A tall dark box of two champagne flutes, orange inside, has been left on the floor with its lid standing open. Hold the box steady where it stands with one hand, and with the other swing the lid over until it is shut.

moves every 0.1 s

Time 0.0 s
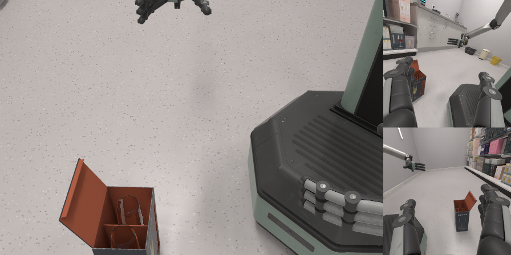C543 R494601461495508400400501505126t500425645i523574647m500574647r477574647e549535533 L556594339443507582580482557126t500576645i523426647m500426647r477426647e646538313

R501499500 L501499500
Lt500502499i500498499m500498499r500498499
Lt500510494i500490495m500490495r500490495
Lt500519487i500480489m500480489r500480489
Lt500524482i500475484m500475484r500475484
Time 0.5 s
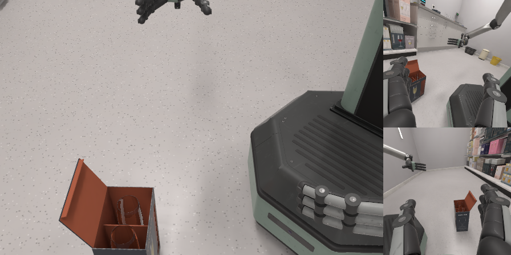C543 R494601461495508400400501505126t500425645i523574647m500574647r477574647e549535533 L556594339443507582580482557126t500586639i523413640m500413640r477413640e647538313

Lt500520484i500480486m500480486r500480486
hold
hold
hold
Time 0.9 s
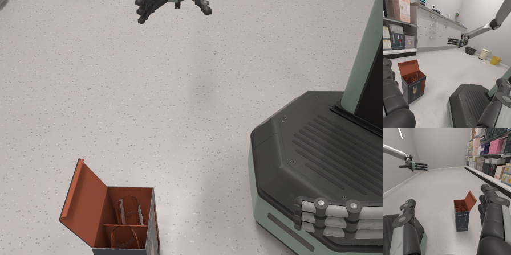C543 R494601461495508400400501505126t500425645i523574647m500574647r477574647e549535533 L556594339443507582580482557126t500602626i523398629m500398629r477398629e647538313

R499499498 L499500501
R495497489503502499500 L493503505499497500500
R490493478507505499500 L486506510498494499500
R485490467510508498500 L480510515497490499500
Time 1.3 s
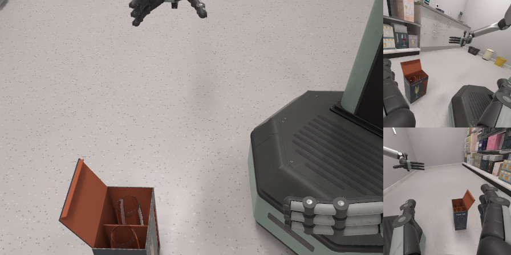C543 R491600454491515402401503510126t500425645i523574647m500574647r477574647e555537532 L551596342438509578576483562126t500602625i523398629m500398629r477398629e649541316

R479488459513510497500 L473512517496487499500
R477487455514510497500 L471513518496486499500
R477487455514511497500 L470513518496486499500
R477486454514511496500 L470513520496485498500
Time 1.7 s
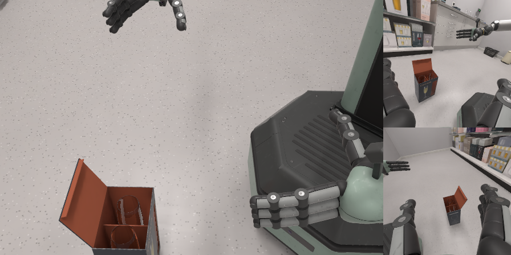C543 R480595435477535409404505526126t500425645i523574647m500574647r477574647e564546524 L538603350424514564562486577126t500602625i523398629m500398629r477398629e654551327

R477487455514511496500 L470512519496485498500
R477487455514511497500 L470513519496486499500
R477487454515511497500 L470513519496486499500
R477487454515511497500 L470513520496486498500
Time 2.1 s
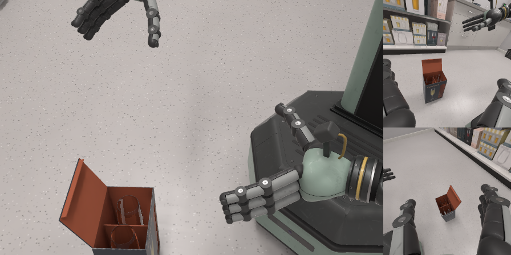C543 R469590414466555424409503542126t500425645i523574647m500574647r477574647e556553515 L525609358413519546544489589126t500602625i523398629m500398629r477398629e654559341

R477487454514511497500 L470513521496486498500
R478488455514510496500 L470513520496486498500
R477488456515510496500 L470513520496486498500
R476488456515511497500 L470513520496486499500e482510535
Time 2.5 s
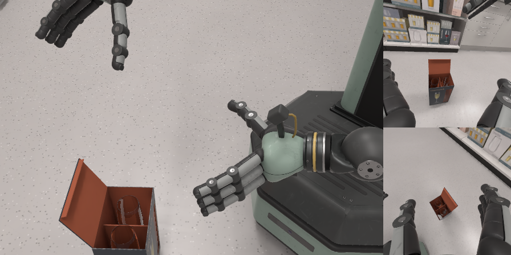C543 R458585395459571443417498556126t500425645i523574647m500574647r477574647e535558497 L511615366406524526525493597126t500602625i523398629m500398629r477398629e648566357

R476488454515511497500 L470513521496486499500
R476488455514511497500e463497416 L471513520496486498500
R476486456513510497500e480496410 L471513520496487498500
R482488463511508498500e491492427 L477510516496489499500
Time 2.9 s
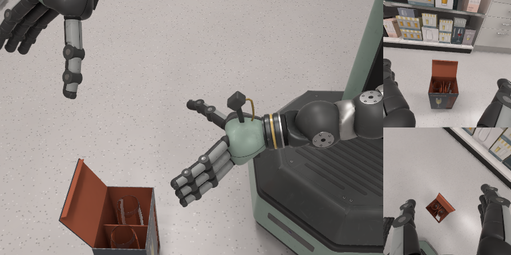C543 R447581376456583465427490567126t500425645i523574647m500574647r477574647e518558463 L498621374404527506506498600126t500602625i523398629m500398629r477398629e638569373

R490491474508505498500e492489455 L485506511497492499500
R496496489504503499500e493493481 L493502506
Re496497496
R501499501
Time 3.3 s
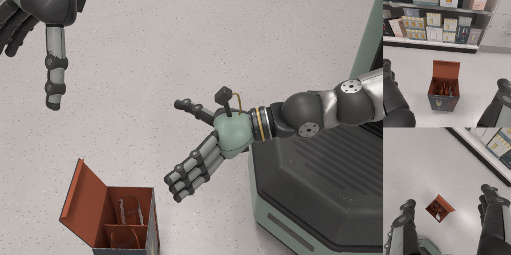C543 R445580371457585471429487569126t500425645i523574647m500574647r477574647e516555450 L495622376404527500500500600126t500602625i523398629m500398629r477398629e633569378

L501499500
hold
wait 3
R502498501
hold
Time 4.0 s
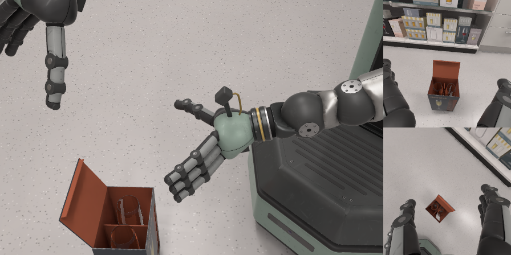C543 R445579371456585471429487569126t500425645i523574647m500574647r477574647e516555451 L495622376404528500501500600126t500602625i523398629m500398629r477398629e633569378

hold
hold
R500500500 L501500500
R501503500e499503500 L501503500e500504500
R501507500e500509499 L501507500e500509500
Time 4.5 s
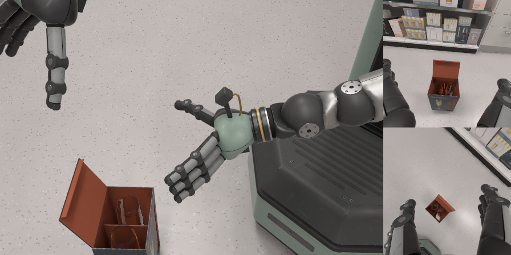C543 R445580371456585471429487569126t500425645i523574647m500574647r477574647e516555451 L495623376404527500501500600126t500602625i523398629m500398629r477398629e633569378

R501512500e500514499 L501512500e500514500
R501516500e499517500 L501516500e499518500
R501520500e498519502 L501521500e498520500
R501523500e497519505 L500523500e497520499
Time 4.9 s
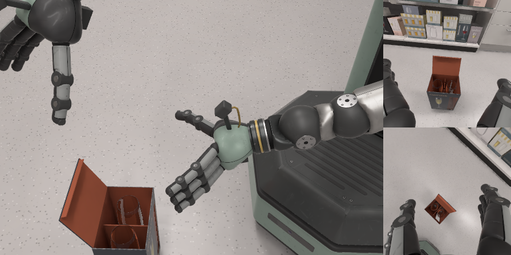C543 R445588371456585471429487569126t500425645i523574647m500574647r477574647e516563451 L495631376404528500501500600126t500602625i523398629m500398629r477398629e633577378

R501523500e497519505 L500523500e496520499
R501521500e499520502 L501521500e498520500
R501518500e499519500 L501519500e499520500
R501518500e499519500 L501519500e499520500
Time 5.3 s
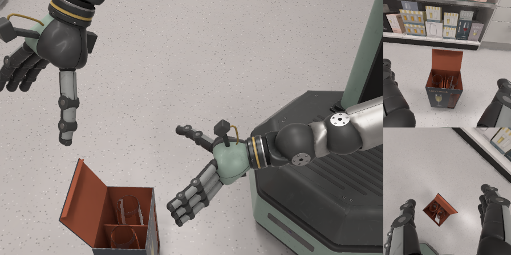C543 R445598371456585471429487569126t500425645i523574647m500574647r477574647e516572452 L495641376404527500501500600126t500602625i523398629m500398629r477398629e632585378

R500519500e499519501 L500520500e499520499
R501518500e499520499 L500518500e499520499
R501519500e499520499 L501519499e500521500
R501520500e499520500 L501521500e499521500
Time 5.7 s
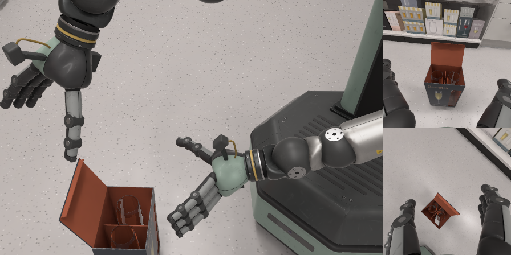C543 R445607371456585471429487569126t500425645i523574647m500574647r477574647e516581452 L495650376404527500501500600126t500602625i523398629m500398629r477398629e632594378

R501519500e500520500 L501520500e499521500
R500519500e499520500 L500519500e499520500
R501518500e499520500 L501519500e500520499
R501519501e499520501 L500519500e499520499
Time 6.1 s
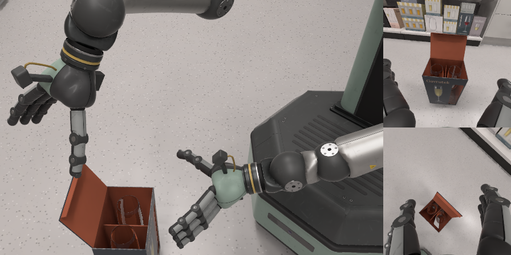C543 R445616371456585471429487569126t500425645i523574647m500574647r477574647e516590452 L495659376404528500501500600126t500602625i523398629m500398629r477398629e632604378

R501518500e499520499 L500518500e500520500
R501519500e500520499 L500519500e500521500
R500519500e500520499 L501519500e500520500
R501519500e499520500 L501520500e500520500
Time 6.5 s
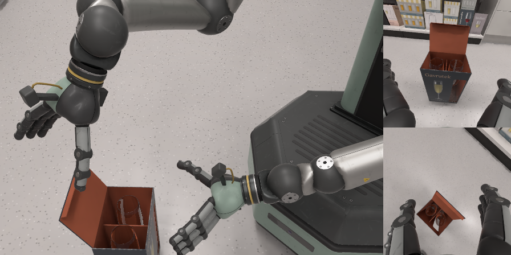C543 R445625371456585471429487569126t500425645i523574647m500574647r477574647e516599452 L495668376404527500501500600126t500602625i523398629m500398629r477398629e632613378

R501519500e499520501 L501520500e499520500
R501518500e499520500 L500519500e499520500
R501519500e499519500 L500519500e499520500
R500519500e499520499 L500519500e500521499
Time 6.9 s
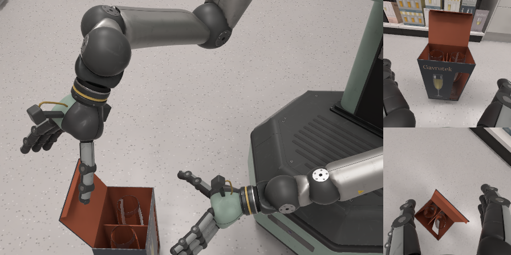C543 R445634371456585471429487569126t500425645i523574647m500574647r477574647e516608452 L495677376404528500501500600126t500602625i523398629m500398629r477398629e632621378

R500519500e500521500 L501519500e500521499
R501518500e500520499 L501518500e500520500
R501515500e501519497 L501516500e501520500
R501511500e501518494 L500512500e502518500
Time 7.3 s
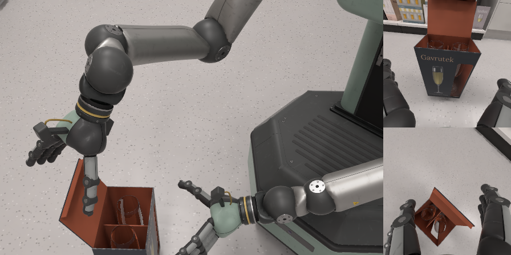C543 R445642371456585471429487569126t500425645i523574647m500574647r477574647e516617452 L495685376404527500501500600126t500602625i523398629m500398629r477398629e633631378

R501506500e501511496 L500506500e501512500
L500502500e500504500
Le499500500
R501500500
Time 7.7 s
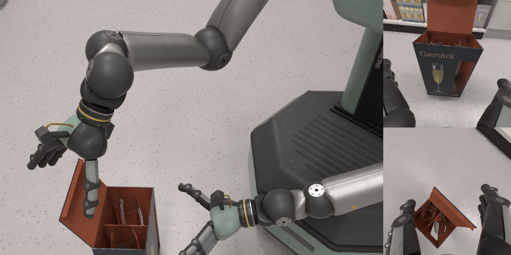C543 R445644371456585471429487569126t500425645i523574647m500574647r477574647e517620450 L495687376404528500501500600126t500602625i523398629m500398629r477398629e633634378

hold
hold
hold
Le499499490
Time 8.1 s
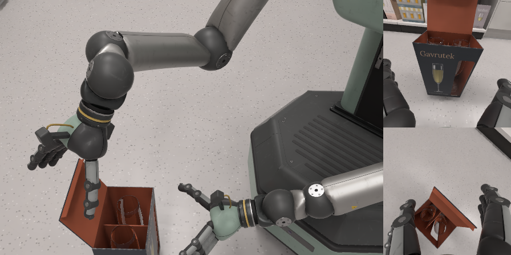C543 R445644371456585471429487569126t500425645i523574647m500574647r477574647e517620450 L495687376404528500500500600126t500602625i523398629m500398629r477398629e633634378

Le499499480
Le498498477
Le497498478
Le495497478
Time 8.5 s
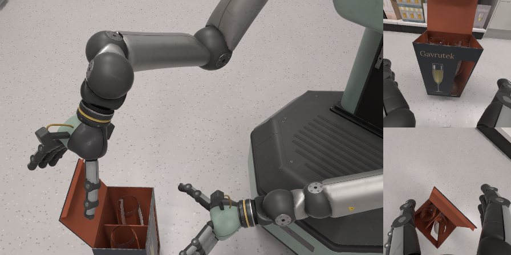C543 R445644371456585471429487569126t500425645i523574647m500574647r477574647e516620450 L495687376404527500501500600126t500602625i523398629m500398629r477398629e632633369

Le494496478
L500499500e492495479
L493501500e485495488
L481504499e475496500
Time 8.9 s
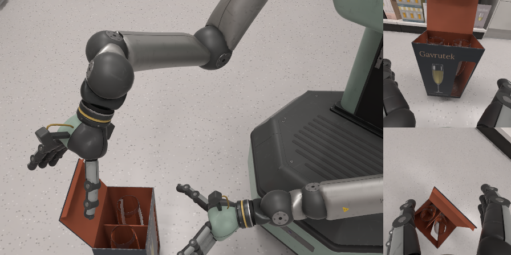C543 R445644371456585471429487569126t500425645i523574647m500574647r477574647e516620451 L492688376404527501501500600126t500602625i523398629m500398629r477398629e629631361

L471506500e465495509
L466508500e458492514
L469507500e460490515
L478506500e468490512
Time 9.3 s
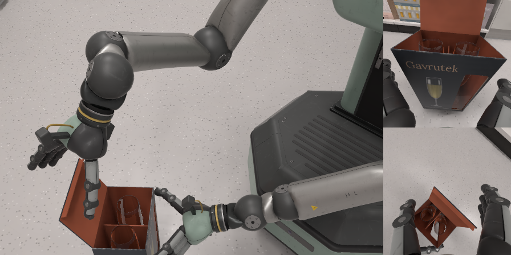C543 R445644371456585471429487569126t500425645i523574647m500574647r477574647e516620450 L479691376404527501501500600126t500602625i523398629m500398629r477398629e612628367

L487503500e480493508
Le491497503
hold
hold
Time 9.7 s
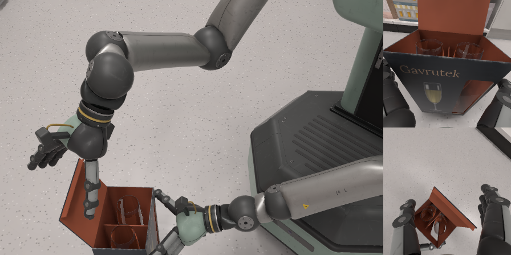C543 R445644371456585471429487569126t500425645i523574647m500574647r477574647e516620450 L477692376404527501501500600126t500602625i523398629m500398629r477398629e607626369

R501500500 Lt500499500
R501506501 Lt500496504i500504503m500504503r500504503
R501512501 L502499499t500493507i500509505m500508505r500508505
R502515501 Lt500490509i500512507m500512507r500512507
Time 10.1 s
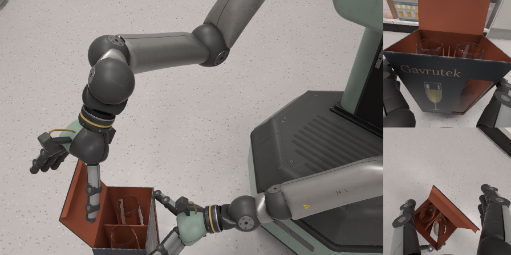C543 R445648372456585471429487569126t500425645i523574647m500574647r477574647e515620454 L477692376404528500501500600126t500599629i523403632m500403632r477403632e607626368

R502515501 L503499500t500488510i500512507m500512507r500512507
R504516501 Li500499499m500511507r500511507
R506515501 L502498500t500498501i500500501m500497498r500497498
R510511500 L501498500t500498501i500501501m500497498r500496497
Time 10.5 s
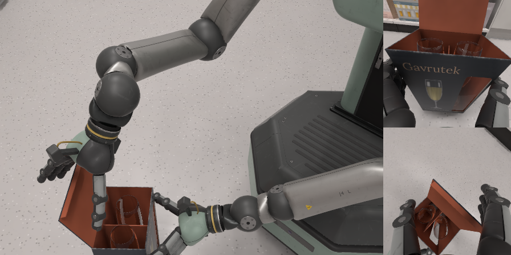C543 R447655372456585471429487570126t500425645i523574647m500574647r477574647e514620460 L478692376404528501501500600126t500592634i523406634m500409636r477410637e609627368

R514505499500500500500 Lr500496497
R518497498499502498500 Lt500493505i500507504m500504502r500503502
R520490497497505496500e524514487
R524489497495508495500e531515484 Li500505503
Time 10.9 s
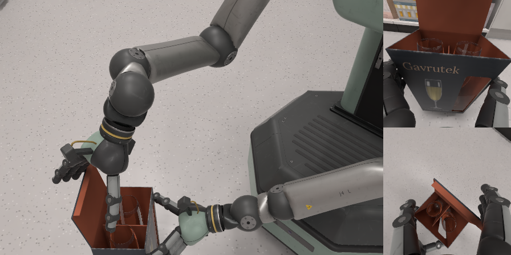C543 R455654371458586470432492573126t500425645i523574647m500574647r477574647e521623458 L478692376404527501501500600126t500591635i523409635m500410636r477411637e609627368

R527490497494510494500e533514485
R529493496494511494500e532512490 L500499499500499500500
R529497496495511494500 Lt500494503r500501500
R525503497495510494500 L500499500t500494504r500502501
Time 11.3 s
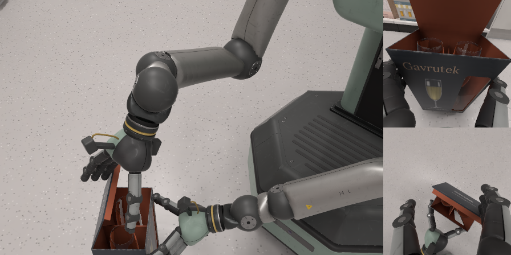C543 R468652369462587469445505583126t500425645i523574647m500574647r477574647e535629453 L478692376404528500500500600126t500590636i523409635m500410636r477411637e609627368

R521507498495510494500
R517511499495511494500e512505513 Lt500493504i500505503m500504502r500503501
R514513499494511495500e509504516 Lt500491505i500506504m500505503r500504502
R511517500495510495500e505503515
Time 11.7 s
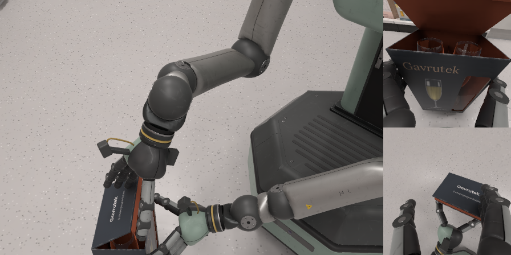C543 R474658369464588468460516590126t500425645i523574647m500574647r477574647e540631458 L478692376404528500500500600126t500589636i523409636m500411637r477412637e609627368

R507519500495510495500e503502512 Lt500490505i500507504m500505503r500504502
R504517500496509496500e503501509
R502515501497507498500e503501507 Lt500489506m500506503r500505503
R502511500498504499500
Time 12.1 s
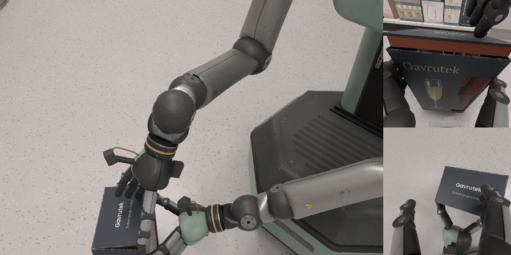C543 R476665369465588468473523593126t500425645i523574647m500574647r477574647e542632462 L478692376404528500500500600126t500588636i523410636m500411637r477413638e609627368

R503509501
R503507501
R501506500
hold
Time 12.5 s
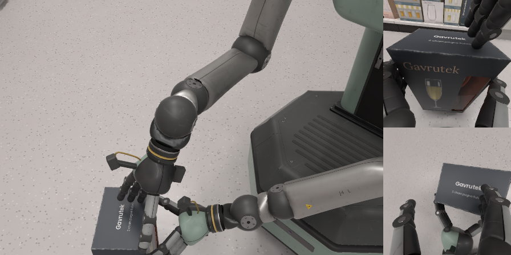C543 R476668369465588468473523593126t500425645i523574647m500574647r477575646e542632464 L478692376404528500500500600126t500589636i523410636m500412637r477413638e609627368

Lr500506503
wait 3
Rr500499501
hold
hold
R501490501499500501500r500498500 Lt500495503i500503502m500503502r500503502
R501479502498500501500 Lt500499500i500500501m500500501r500500501
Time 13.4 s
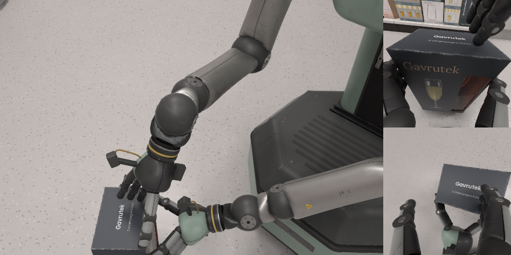C543 R477665369464587468473524593126t500425645i523574647m500574647r477573647e542632464 L478692376404528500500500600126t500589636i523409636m500411637r477413638e609627368

R501470505497500502500r500500499 Lt500501500i500499500m500499500r500499500
R501466509496500503500 Lt500501499i500500499m500500499r500499499
R501465515496500504500 Lt500501499i500500499m500500499
R503468519495500505500r500501500 L501498501i500499499m500499499r500499498
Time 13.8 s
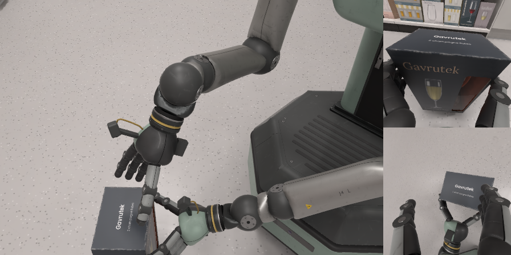C543 R477651374460584462472528592126t500425645i523574647m500574647r477573646e548633464 L478692376404528500500500600126t500591635i523408634m500410636r477411637e609627368

R503470524495500505500 L510496501t500505496i500495497m500494497r500494496
R502475526495500505500 L520493500t500511491i500490494m500491495r500489494
R502482523496500504500 L529490499t500510492i500492495m500490494r500489494
R502488518497500503500 L534487500m500494496
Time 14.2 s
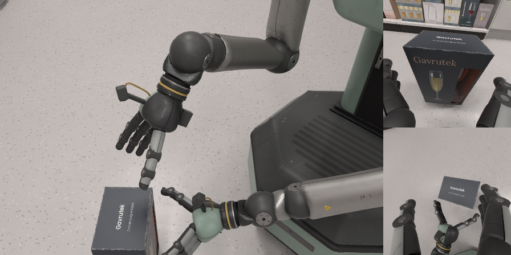C543 R478642384455578457470532590126t500425645i523574647m500574647r477574646e560634466 L488688376404528500500500600126t500599628i523399629m500400630r477400631e619630364

R501493510 L535486501i500499500
L533485501e537502485
L526487500
L518490500i500501500
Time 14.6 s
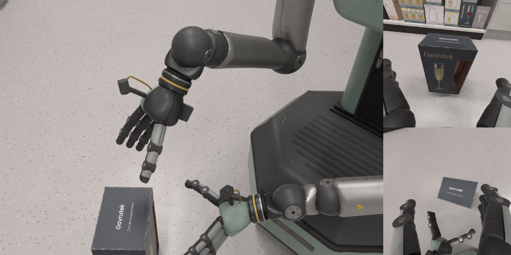C543 R478641386454577456469533589126t500425645i523574647m500574647r477574646e564634465 L500683376404528500500500600126t500601626i523398629m500400630r477399630e636631358

L509494500i500501500
L503497500
hold
hold
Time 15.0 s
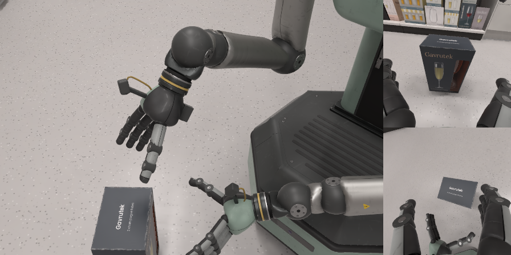C543 R478641385454577456469533589126t500425645i523574647m500574647r477574646e564634466 L502682376404528500500500600126t500601626i523399630m500400630r477399630e638631357

hold
hold
hold
hold
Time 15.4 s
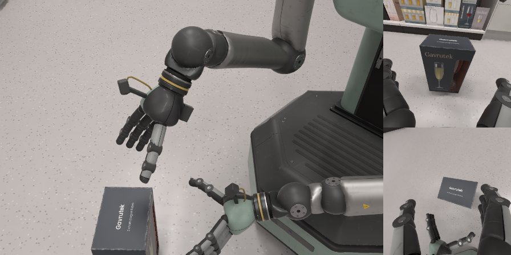C543 R478641385454577456469533589126t500425645i523574647m500574647r477574646e564634466 L502682376404528500500500600126t500601626i523399630m500400630r477399630e638631357

hold
hold
hold
hold
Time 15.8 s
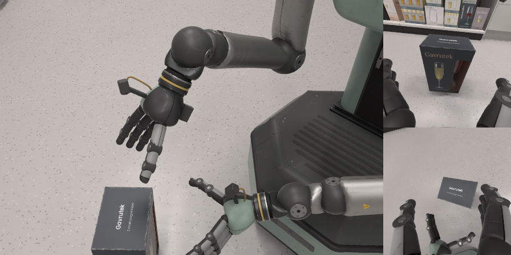C543 R478641385454577456469533589126t500425645i523574647m500574647r477574646e564634466 L502682376404528500500500600126t500601626i523399630m500400630r477399630e638631357

done
